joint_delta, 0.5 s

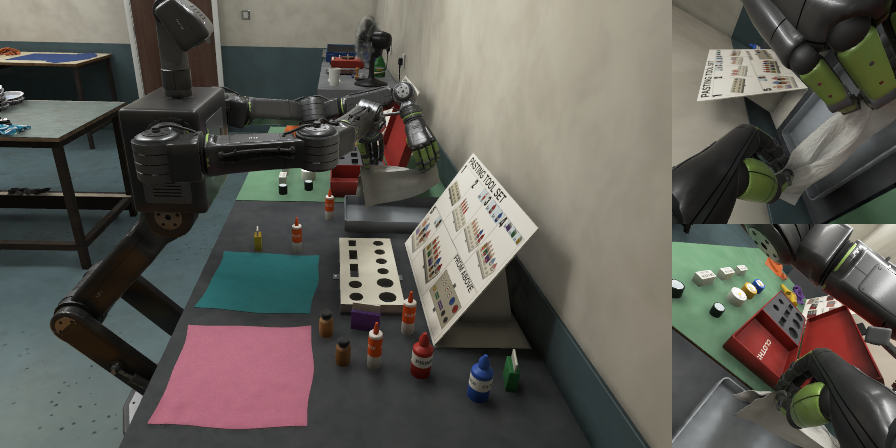R joints 91 -9 -87 60 100 -50 -28, 491 238 151, 16 9 -98, -2 100 9, 0, tips 16 46 121, 21 59 125, 5 56 124, -12 53 121, -28 57 109. L joints 79 31 -54 51 90 -80 -82, 658 244 151, 35 9 -93, -4 100 9, 0, tips 16 -46 122, 21 -61 125, 4 -59 125, -12 -56 122, -28 -57 109. Torso joints 359. Base. Camera 389 -1123 620, 1 90 -44, 100 0 2

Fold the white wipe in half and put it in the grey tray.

R446549478554483566480500t501506498i499492497m500499500r500500500l500500500 L461487481525461547527500t500492497i500508498m500504498r500500500l500500500 B500500500
